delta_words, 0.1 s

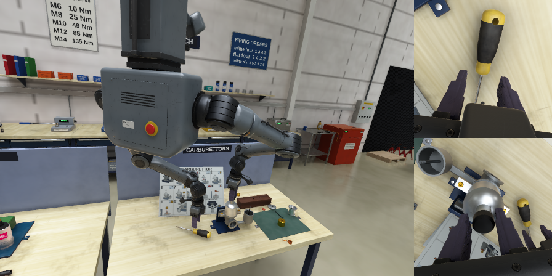R 202 614 964, 0 100 0, -45 0 -89, 36. L 2 768 918, 1 100 0, -29 1 -96, 46. Base. Camera 841, 2 27 96, 100 -9 0

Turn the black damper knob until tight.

R right 0 ccw 19 close 35 L right 0 B500500500
